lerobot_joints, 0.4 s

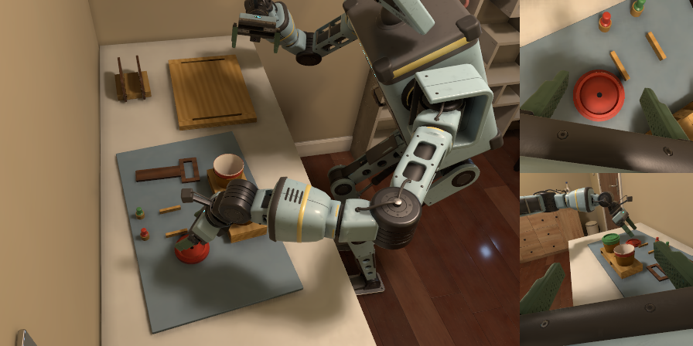R joints 57 30 -3 121 -75 70 -39, 465 -134 269, 16 98 -7, 99 -16 7, 110. L joints 111 59 -85 82 -90 49 -8, 670 375 89, 52 -28 -81, -48 -88 0, 88. Torso joints 345. Base. Camera 631 1048 1006, -12 -67 -73, -99 12 5
{"right_j1.pos": 56.6, "right_j2.pos": 30.4, "right_j3.pos": -3.3, "right_j4.pos": 120.9, "right_j5.pos": -75.0, "right_j6.pos": 70.0, "right_j7.pos": -39.3, "right_grip.pos": 100, "left_j1.pos": 111.4, "left_j2.pos": 59.2, "left_j3.pos": -85.5, "left_j4.pos": 81.8, "left_j5.pos": -89.8, "left_j6.pos": 49.5, "left_j7.pos": -7.8, "left_grip.pos": 80, "t1.pos": 345.3, "forward.pos": 0.0, "left.pos": 0.0, "turn_left.pos": 0.0}

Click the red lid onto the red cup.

{"right_j1.pos": 56.5, "right_j2.pos": 30.4, "right_j3.pos": -3.3, "right_j4.pos": 120.9, "right_j5.pos": -75.0, "right_j6.pos": 70.0, "right_j7.pos": -39.4, "right_grip.pos": 100, "left_j1.pos": 110.4, "left_j2.pos": 58.8, "left_j3.pos": -85.6, "left_j4.pos": 80.9, "left_j5.pos": -90.0, "left_j6.pos": 48.4, "left_j7.pos": -8.2, "left_grip.pos": 80, "t1.pos": 345.3, "forward.pos": -0.2, "left.pos": 0.2, "turn_left.pos": 0.0}
